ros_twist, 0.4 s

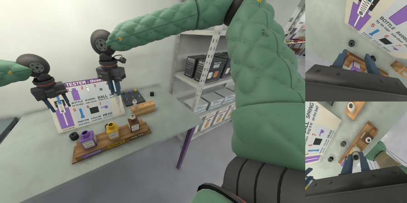R 609 -67 289, 0 0 -100, -64 -77 0, 21. L 719 204 212, 0 0 -100, 34 -94 0, 54. Base. Camera 142 -37 540, 73 -36 -58, -44 -90 0

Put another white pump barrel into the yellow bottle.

right_twist: {linear: {x: -0.089, y: 0.138, z: -0.120}, angular: {x: 0.00, y: 0.00, z: 0.00}}
right_gripper: {position: 0.018}
left_twist: {linear: {x: 0.000, y: 0.003, z: -0.001}, angular: {x: 0.00, y: 0.00, z: 0.00}}
left_gripper: {position: 0.054}
cmd_vel: {linear: {x: 0.000, y: 0.000}, angular: {z: 0.000}}
